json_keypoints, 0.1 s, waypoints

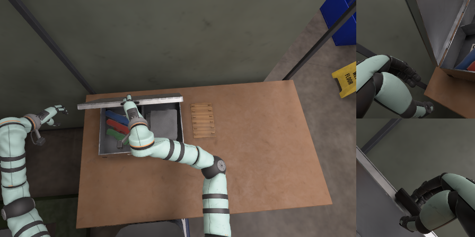R 625 15 1175, 55 14 -82, 80 20 57, 25, tips 13 21 105, 18 59 105, 4 58 105. L 639 327 1075, 12 -7 -99, -86 50 -14, 38, tips 13 -14 104, 18 -65 105, 3 -64 105. Base. Camera 296 -136 1891, 34 -3 -94, -9 -100 0
{"right": {"points": [558.6, -1.3, 1273.7, 606.9, 10.8, 1162.2, 643.0, 19.7, 1188.0], "thumb": [12.7, 20.7, 104.6], "index": [18.4, 59.2, 105.5], "middle": [3.6, 57.8, 105.2]}, "left": {"points": [624.5, 335.3, 1193.4, 614.4, 341.5, 1070.5, 664.2, 312.7, 1078.7], "thumb": [12.5, -14.0, 104.4], "index": [18.0, -65.0, 105.2], "middle": [3.4, -64.5, 105.4]}, "base": [0.0, 0.0, 0.000]}

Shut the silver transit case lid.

{"right": {"points": [533.1, 2.0, 1260.8, 584.8, 14.8, 1151.2, 619.1, 23.3, 1177.1], "thumb": [12.8, 20.9, 104.5], "index": [18.2, 55.2, 104.8], "middle": [3.6, 57.0, 105.4]}, "left": {"points": [623.8, 335.5, 1193.0, 613.5, 342.0, 1070.1, 663.8, 312.8, 1078.4], "thumb": [12.5, -14.2, 104.4], "index": [18.0, -65.6, 105.4], "middle": [3.5, -64.5, 106.0]}, "base": [0.0, -0.1, 0.000]}
